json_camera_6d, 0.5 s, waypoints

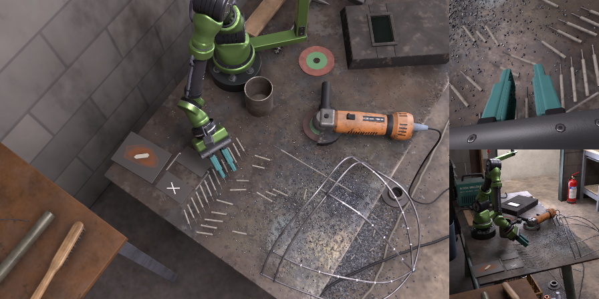R 5 57 1271, 44 82 36, -85 51 -13, 26. Camera 1249, -10 -39 -92
{"arm": {"position": [0.005, 0.057, 1.271], "rotation": [0.294, 0.250, -0.922, -0.850, 0.511, -0.132], "gripper": 0.026}}

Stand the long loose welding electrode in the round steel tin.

{"arm": {"position": [0.205, 0.039, 1.266], "rotation": [0.451, 0.075, -0.889, -0.619, 0.745, -0.251], "gripper": 0.026}}
